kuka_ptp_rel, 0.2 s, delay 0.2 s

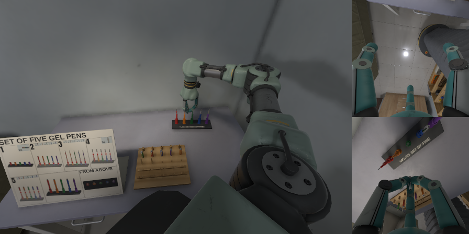R joints 89 72 -95 83 122 -101 -117, 460 -531 177, 0 1 -100, -93 36 0, 3, tips 0 -9 146, 8 5 146, -9 5 147. L joints 110 58 -82 126 -114 131 -67, 359 268 370, 0 1 -100, 0 -100 -1, 142, tips 0 82 147, 71 -41 147, -71 -41 147. Torso joints 376. Base. Head -45 42. Camera 84 -60 667, 52 -52 -67, -71 -71 0

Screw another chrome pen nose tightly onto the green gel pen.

R: PTP_REL {A1 -2.11, A2 -1.00, A3 0.73, A4 -3.87, A5 -0.73, A6 1.90, A7 -3.22}
R: GRIP(0.0)
L: PTP_REL {A1 0.01, A2 0.02, A3 0.02, A4 0.05, A5 0.02, A6 0.01, A7 0.03}
